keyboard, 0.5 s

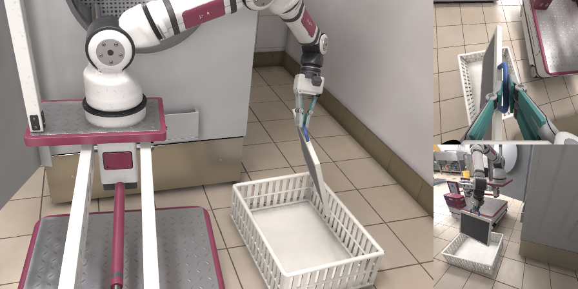R 304 673 1226, -9 88 -47, -99 -13 -5, 10. Camera 1182, 2 53 85, 100 -5 0

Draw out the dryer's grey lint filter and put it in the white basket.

> d73 f48 s28 q12 l1 x9
